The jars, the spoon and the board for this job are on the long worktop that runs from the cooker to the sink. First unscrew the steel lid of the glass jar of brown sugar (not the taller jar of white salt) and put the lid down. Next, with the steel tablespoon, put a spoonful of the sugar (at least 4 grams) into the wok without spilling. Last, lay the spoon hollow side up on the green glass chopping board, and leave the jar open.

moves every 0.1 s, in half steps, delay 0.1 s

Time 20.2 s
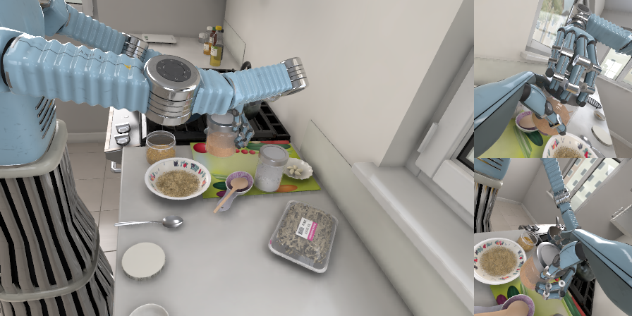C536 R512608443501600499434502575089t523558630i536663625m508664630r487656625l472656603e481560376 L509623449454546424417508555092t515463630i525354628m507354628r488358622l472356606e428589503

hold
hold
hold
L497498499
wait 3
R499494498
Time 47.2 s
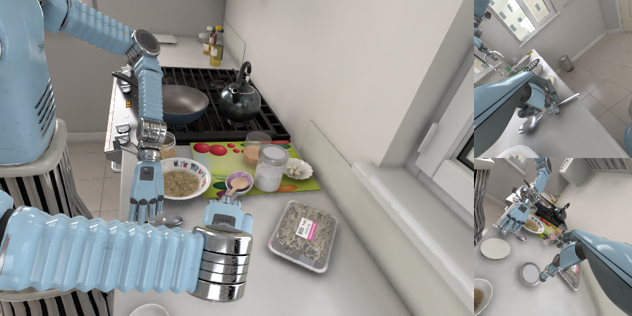C536 R507619342500600500510500599104t522555631i526674619m506676624r487672618l472656603e437554293 L459664394496600499485500599004t516423627i526402628m507402628r491437572l480440562e439584494

Lt501483494i498506498m499506497r500500496l501500496
Lt502484494i498508498m499508497
Lr500500496l501500496
Lr500500496
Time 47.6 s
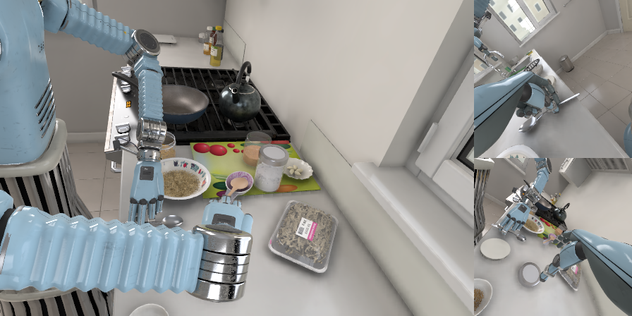C536 R507619342500600500510500599104t522555631i526674619m506676624r487672618l472656603e437554293 L459664394496600499485500599001t516419626i525402627m507401627r491437568l480440559e439583494

Lm500509497l501500497
Li499507498r499500496l501500497
Lt501491496i499505498m499508497r499500496l500500497
Lt500497499i500502499m499502499
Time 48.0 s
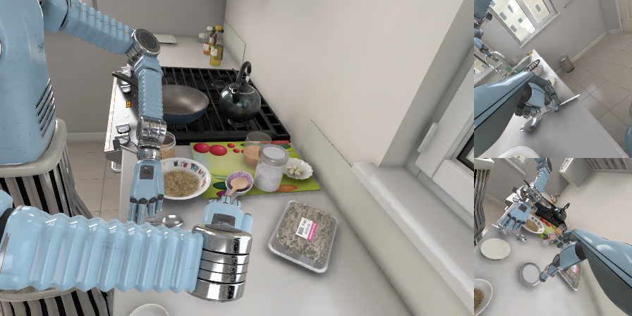C536 R507619342500600500510500599104t522555631i526674619m506676624r487672618l472656603e437554293 L459663393496600499485501599000t517413624i525404627m507404626r491438563l479439555e439583494

Lt500497499i500503499m499503499r499499498l500499498
Lt501496498r499498499
Lt501495498r500498499
Li499504499m500504499
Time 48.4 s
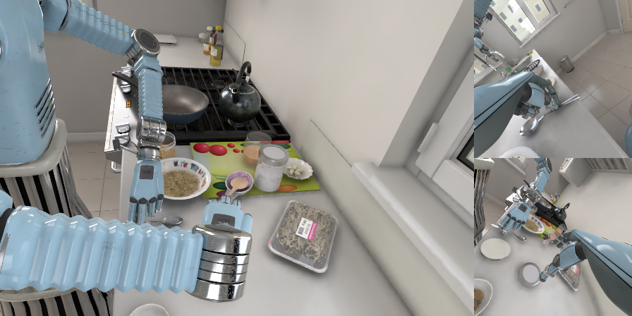C536 R507619342500600500510500599104t522555631i526674619m506676624r487672618l472656603e437554293 L459663393496600499485501599000t517413624i525404627m506404626r490437560l478438553e439583495

Lt501494498r500499499
Lt501494497i499505498
Lt501493497m500505498
Lr499499499l500500499
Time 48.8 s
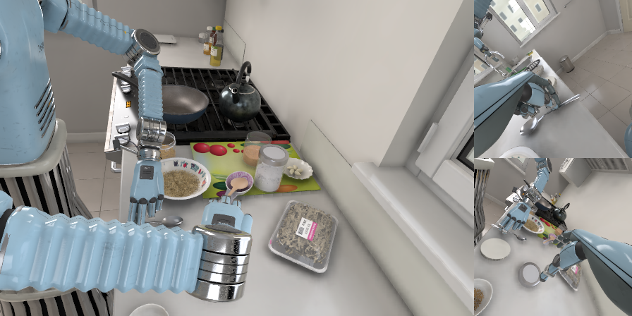C536 R507619342500600500510500599104t522555631i526674619m506676624r487672618l472656603e437554293 L459663393496600499485501599000t517413623i525404626m506404626r490436560l479438552e439583494

Lt501493497i499506498r499499498
hold
Ll501499499
L498506501i498506498
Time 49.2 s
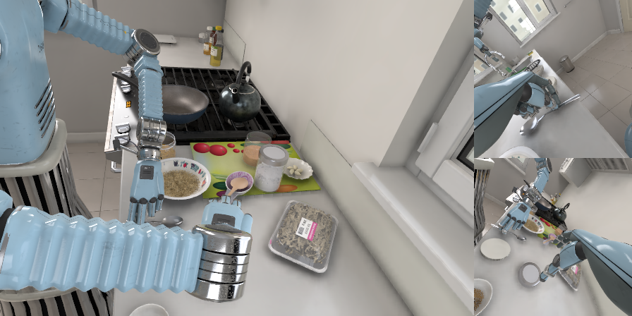C536 R507619342500600500510500599104t522555631i526674619m506676624r487672618l472656603e437554293 L459663393496600499485501599000t517413624i526404627m507404626r490435558l478438552e439583495

L498502501
L499498503
L499492503
L501480502
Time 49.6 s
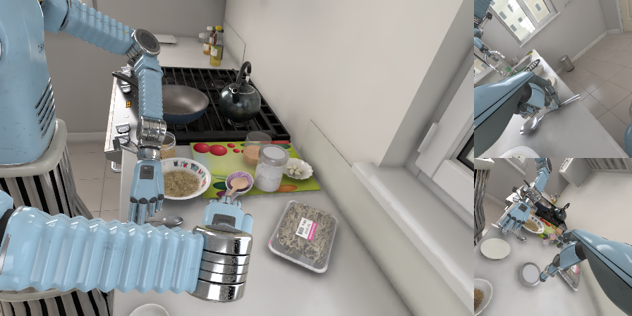C536 R507619342500600500510500599104t522555631i526674619m506676624r487672618l472656603e437554293 L459663394495600499485500599000t517413624i525404627m507404626r490435558l478437551e439583495

L503474501
L503476501
L503480501
hold
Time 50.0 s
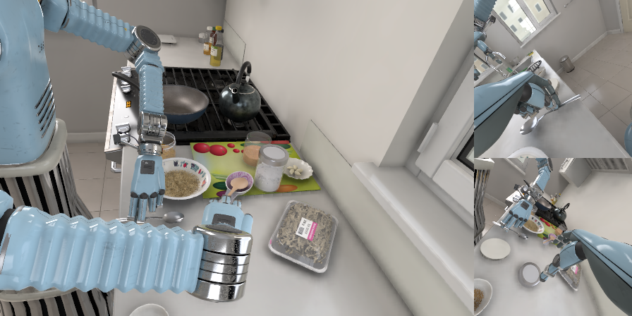C536 R507619342500600500510500599104t522555631i526674619m506676624r487672618l472656603e437554293 L460657394496600499485500599000t517413624i525404627m507404626r490435558l478437551e439580496

hold
L500498500
L502490503
L505478507
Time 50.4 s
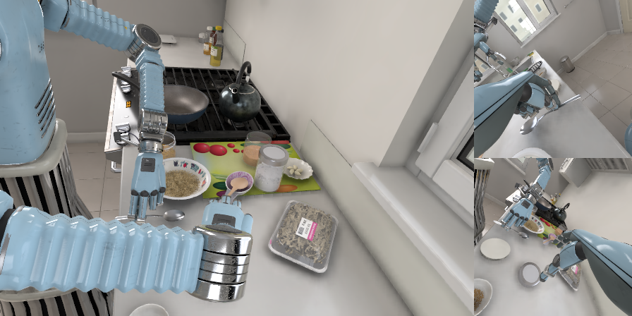C536 R507619342500600500510500599104t522555631i526674619m506676624r487672618l472656603e437554293 L460657394495600499485500599000t517413624i525404627m507404626r490435558l478437551e439579497

L511462512
L515446519500498500500
L526432531497492502500
L534422542495484506500
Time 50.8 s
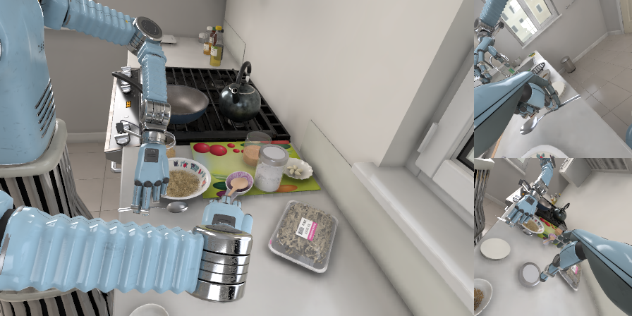C536 R507619342500600500510500599104t522555631i526674619m506676624r487672618l472656603e437554293 L463647397495600499484501599000t517413624i525404627m507404626r490435558l478437551e439571502

L543416555491476508500
L553418566490468510500e466446556
L559426574488464511500e459452553
L562434579488462511500
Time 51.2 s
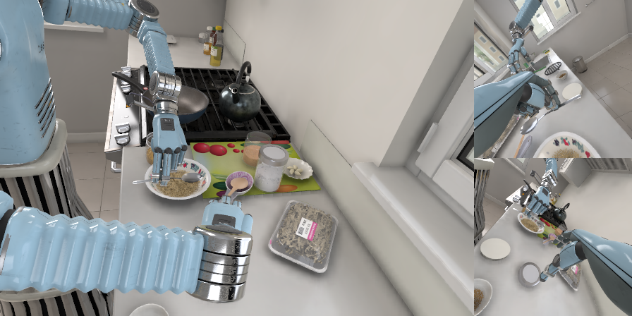C536 R507619342500600500510500599104t522555631i526674619m506676624r487672618l472656603e437554293 L473629410490599490464506593000t517413624i525404627m507404626r490435558l478437551e432560513

L566446581488462511500
L568458584488462511500
L572466589488462511500
L574470592488460511500
